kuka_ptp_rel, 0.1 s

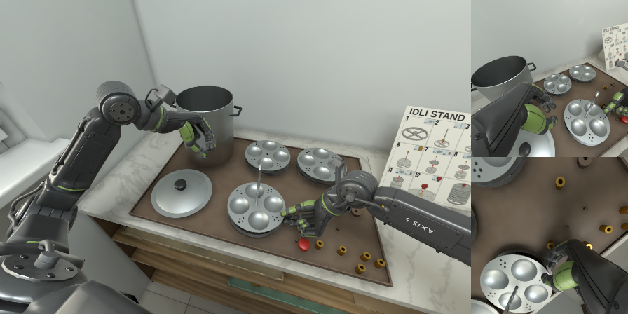R joints 74 30 -91 98 -94 64 -37, 441 18 914, -15 84 -52, 15 -50 -85, 14, tips 15 32 124, 24 61 125, 7 62 126, -10 40 66, -21 40 59. L joints 25 55 4 125 74 -87 46, 430 259 1100, 1 -50 -87, -100 -1 -1, 12, tips 15 -33 124, 24 -60 125, 6 -60 125, -10 -40 66, -22 -39 59. Torso joints 463. Base. Camera 100 35 1438, 67 29 -68, 40 -92 0

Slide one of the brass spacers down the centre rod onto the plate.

R: PTP_REL {A1 0.58, A2 1.31, A3 0.42, A4 0.56, A5 1.07, A6 1.00, A7 -0.21}
R: GRIP(22.2)
R: SET_thumb({thumb_x 0.4, thumb_y -5.5, thumb_z -0.3})
R: SET_index({index_x 0.3, index_y 6.0, index_z -0.8})
R: SET_middle({middle_x -1.0, middle_y 5.1, middle_z -1.0})
L: PTP_REL {A1 -0.04, A2 0.00, A3 0.05, A4 -0.03, A5 0.02, A6 0.02, A7 -0.05}
L: GRIP(12.4)
